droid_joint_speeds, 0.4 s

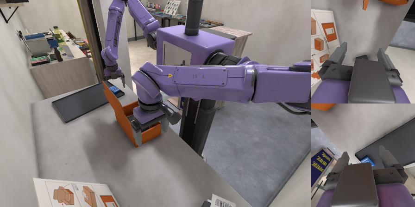R joints 163 40 -8 138 -59 -42 -25, 339 -314 927, 1 1 -100, 98 -21 1, 94. L joints 140 60 48 126 -40 -97 -3, 402 233 1054, 0 2 -100, -100 -4 0, 94. Torso joints 780. Base. Camera 577 529 1465, -42 -66 -63, -84 54 0

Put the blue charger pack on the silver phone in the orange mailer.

[-0.02, -0.10, -0.46, -0.17, 0.18, 0.35, 0.35, 0.00, 0.00, 0.00, 0.00, 0.00, 0.00, 0.00, 0.00, 0.00, 0.001, 0.000, 0.000, 0.000]
